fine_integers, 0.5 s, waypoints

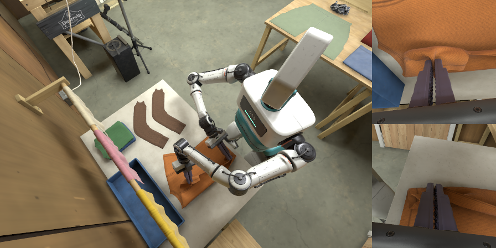R 260 85 40, -25 80 -54, 95 30 0, 3. L 528 115 65, 7 49 -87, -98 -11 -14, 5. Base. Camera 571 272 1152, -13 -40 -91, -92 39 -4
25994,8458,3994,-13181,-17967,-7229,327,52842,11503,6477,-20292,17510,3802,543,0,0,0

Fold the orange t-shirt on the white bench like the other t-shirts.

25412,10141,5339,-12408,-16835,-7865,100,51843,14569,10102,-20663,16946,4450,703,6,-1,-4
